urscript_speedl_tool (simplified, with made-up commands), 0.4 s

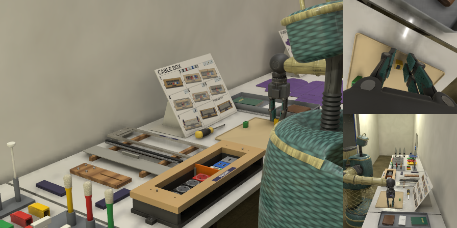R 442 661 2023, 0 100 -1, 87 -1 -49, 30. Base. Camera 698, -1 30 95, 100 2 0

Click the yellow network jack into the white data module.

speedl(in_tool([0.000, 0.000, 0.000, 0.00, 0.00, 0.00]), a=5)
rq_move(255)
set_base([0.000, 0.000, 0.000])
